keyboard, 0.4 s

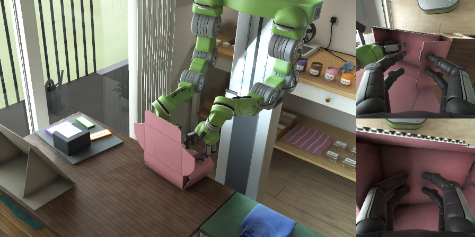R 18 1067 1435, 14 98 -12, 77 -19 -61, 25, tips 19 -21 146, 18 21 147, -18 21 147, -18 -20 147. L 121 951 1357, -31 92 25, 71 40 -58, 50, tips 19 33 147, 18 -33 147, -18 -33 147, -18 33 147. Base. Camera 1968, 3 51 86, 100 -5 0

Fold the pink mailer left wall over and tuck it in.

R> z8 L> d61 r16 s51 i9 j11 x32 thumb 0 -10 -3 index 0 14 -4 middle 0 14 -4 ring 0 -14 -4
